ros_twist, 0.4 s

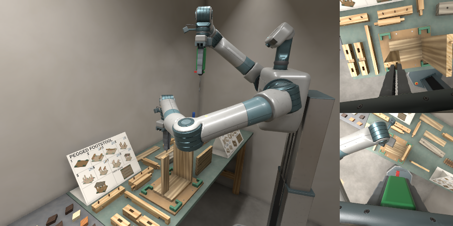R 439 100 726, 0 1 -100, -2 -100 -1, 42. L 587 190 318, 0 1 -100, -35 -94 -1, 6. Base. Camera 305 1106 823, 27 -91 -31, -96 -28 1

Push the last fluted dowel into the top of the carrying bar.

right_twist: {linear: {x: 0.000, y: 0.000, z: 0.000}, angular: {x: 0.00, y: 0.00, z: 0.00}}
right_gripper: {position: 0.032}
left_twist: {linear: {x: -0.001, y: -0.003, z: -0.006}, angular: {x: 0.00, y: 0.00, z: 0.00}}
left_gripper: {position: 0.000}
cmd_vel: {linear: {x: 0.000, y: 0.000}, angular: {z: 0.000}}
